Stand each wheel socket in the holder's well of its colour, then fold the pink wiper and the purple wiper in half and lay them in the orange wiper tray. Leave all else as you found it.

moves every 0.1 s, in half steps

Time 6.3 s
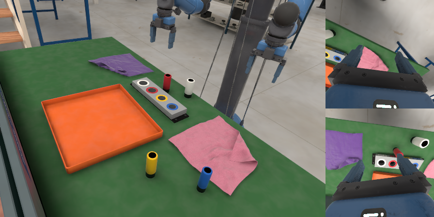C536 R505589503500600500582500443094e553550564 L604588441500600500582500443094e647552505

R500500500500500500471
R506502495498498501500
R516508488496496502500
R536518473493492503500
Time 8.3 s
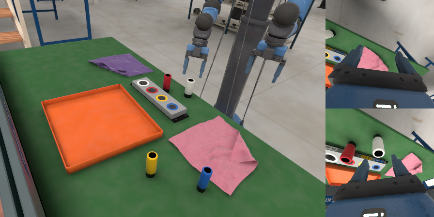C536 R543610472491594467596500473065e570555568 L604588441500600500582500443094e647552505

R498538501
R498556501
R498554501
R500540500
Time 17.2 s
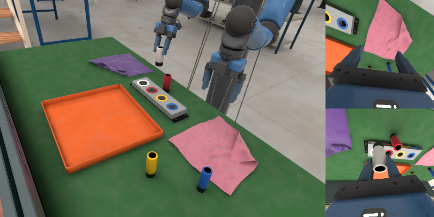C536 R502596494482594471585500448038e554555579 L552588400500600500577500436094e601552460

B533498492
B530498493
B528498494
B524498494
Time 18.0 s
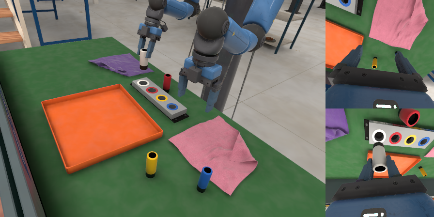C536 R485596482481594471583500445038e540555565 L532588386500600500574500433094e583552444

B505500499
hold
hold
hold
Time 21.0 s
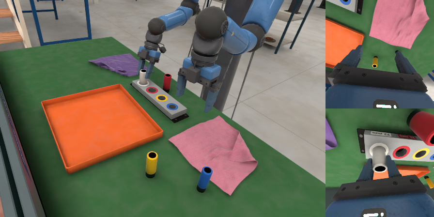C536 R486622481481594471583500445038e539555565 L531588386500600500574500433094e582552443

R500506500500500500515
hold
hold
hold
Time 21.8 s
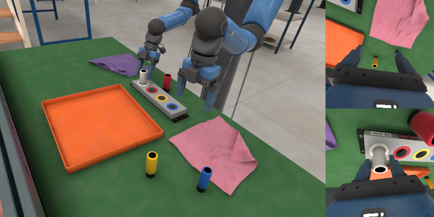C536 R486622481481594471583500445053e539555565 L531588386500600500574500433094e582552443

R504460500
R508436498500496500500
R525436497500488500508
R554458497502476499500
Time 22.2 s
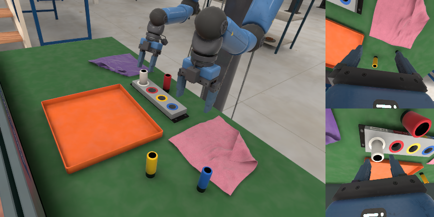C536 R489610481482594470586500448053e539554568 L531588386500600500574500433094e582552443

R574482494502468499500
R582500495500466500500
R579508494500466500500
R575508496499468498500
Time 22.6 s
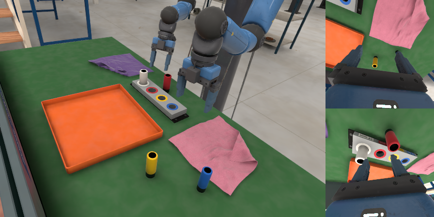C536 R506609480489594468596501471061e534553575 L531588386500600500574500433094e582552443

R562506496499474498500
R543504498499480498500
R523502498499488498500
R509502500
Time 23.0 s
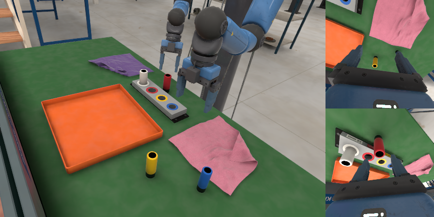C536 R516610479495594466599500486061e530552578 L531588386500600500574500433094e582552443

hold
R500500500
hold
R499506498
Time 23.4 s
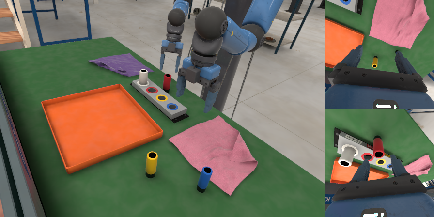C536 R516610479496594466599500486061e530552578 L531588386500600500574500433094e582552443

R497518495
R497534495
R498550496
R498554501
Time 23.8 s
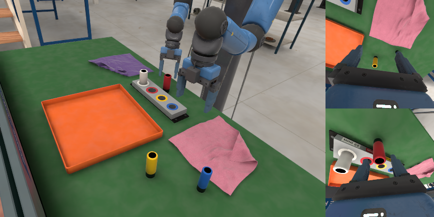C536 R516617478496594466599500486061e530552576 L531588386500600500574500433094e582552443

R498540501
R500524500
hold
hold
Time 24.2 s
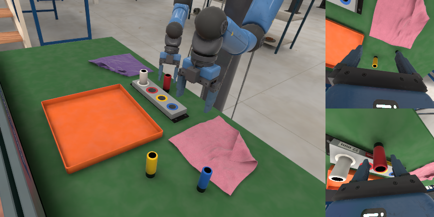C536 R516624478496594466599500486061e530553576 L531588386500600500574500433094e582552443

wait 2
R501500502500500500460
R500500500500500500460
R500498500500500500460
hold
R500500500500500500460
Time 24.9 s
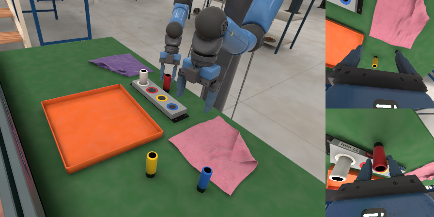C536 R516623478496594466599500486039e530553576 L531588386500600500574500433094e582552443

R500500500500500500462
hold
hold
R500494500
R500480500
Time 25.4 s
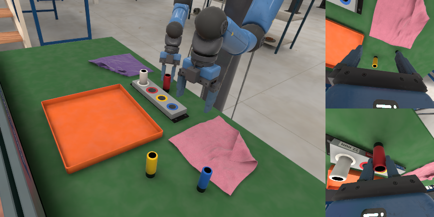C536 R516623478496594466599500486035e530553576 L531588386500600500574500433094e582552443

R497456497
R493430494500502500500
R475420483501510502500
R448432463501518502500
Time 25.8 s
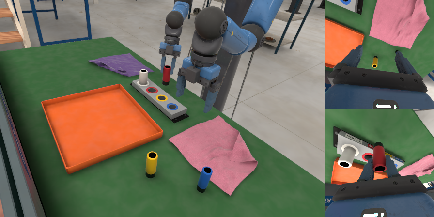C536 R513610477494594467599500483035e531553575 L531588386500600500574500433094e582552443

R431454450500522500500
R428472449500524500500
R446494463498518501500
R475514483498508501500
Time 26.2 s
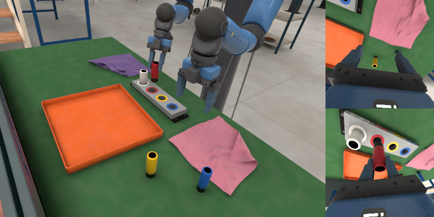C536 R499604467489594468595500468035e531557561 L531588385500600500574500433094e582552443

R495518498
R502508504
hold
hold
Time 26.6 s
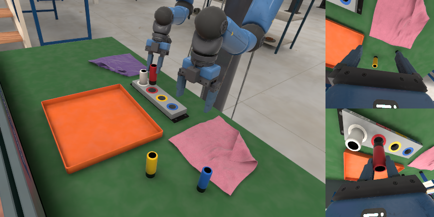C536 R498607466489594468594500467035e531557560 L531588386500600500574500433094e582552443

hold
R499510498
R501526497
R502536499
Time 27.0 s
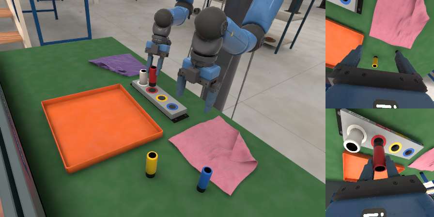C536 R498610466489594468594500467035e531557560 L531588385500600500574500433094e582552443

R503540501
R503538501
R500534500
R500528500
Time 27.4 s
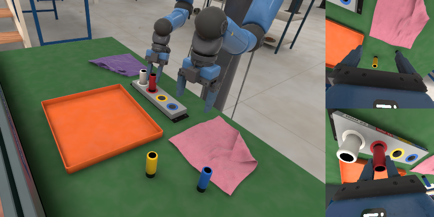C536 R498619466489594468594500467035e531557560 L531588386500600500574500433094e582552443

R501524502
R501512502
hold
hold
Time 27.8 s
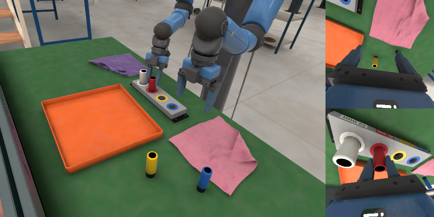C536 R498622466488594467594500467035e531557560 L531588386500600500574500433094e582552443

hold
R501506502502502499514
hold
hold
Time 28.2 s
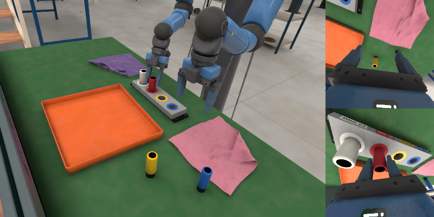C536 R498622466488594468594500466048e531557560 L531588386500600500574500433094e582552443

hold
hold
hold
R501492502 L502502495498498501461
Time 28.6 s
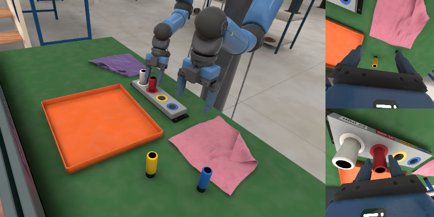C536 R498622466488594468594500466049e531557560 L531588385500600500574500433094e582552443

R501478502 L504508485496496502500
R500458500 L511518466494494505500
R496432500 L515530442489490509500
R473430508500508500515 L519540427485486511500
